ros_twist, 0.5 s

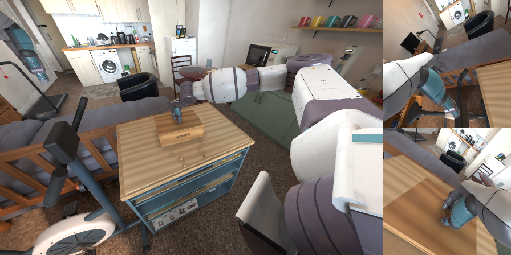R 704 -490 134, 2 -1 -100, 94 -34 2, 20, tips 20 36 153, 34 76 155, 8 77 155. L 830 -41 492, 0 0 -100, -100 0 0, 119, tips 22 14 152, 30 -130 154, 6 -130 154. Camera 179 -62 620, 52 -56 -64, -73 -68 0

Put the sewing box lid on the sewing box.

right_twist: {linear: {x: 0.001, y: 0.001, z: 0.000}, angular: {x: 0.00, y: 0.00, z: 0.00}}
right_gripper: {position: 0.036}
right_thumb: {thumb_x: 0.001, thumb_y: -0.017, thumb_z: 0.000}
right_index: {index_x: 0.000, index_y: 0.018, index_z: 0.000}
right_middle: {middle_x: 0.000, middle_y: 0.023, middle_z: -0.001}
left_twist: {linear: {x: 0.000, y: 0.002, z: 0.000}, angular: {x: 0.00, y: 0.00, z: 0.00}}
left_gripper: {position: 0.119}
left_thumb: {thumb_x: 0.000, thumb_y: 0.000, thumb_z: 0.000}
left_index: {index_x: 0.000, index_y: 0.000, index_z: 0.000}
left_middle: {middle_x: 0.000, middle_y: 0.000, middle_z: 0.000}
